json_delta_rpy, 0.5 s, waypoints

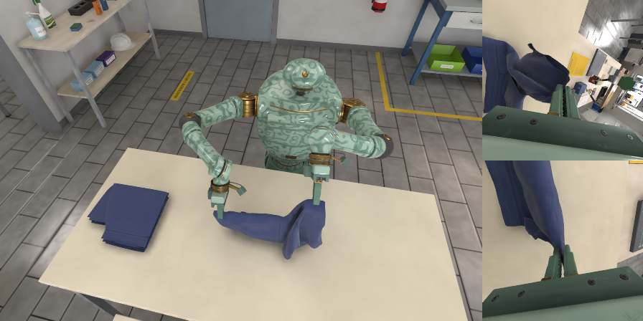R 647 -276 147, 34 0 -94, 94 0 34, 6. L 661 54 324, 67 1 -74, 74 1 67, 3. Base. Camera 1198 -98 1106, -65 -11 -75, -13 99 -3

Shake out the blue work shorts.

{"right": {"position": {"x": 23.6, "y": 0.6, "z": -24.6}, "grip": 0.04}, "left": {"position": {"x": 28.7, "y": 12.4, "z": -64.3}, "rotation": {"roll": 0.3, "pitch": -1.7, "yaw": -0.4}, "grip": 0.00}}
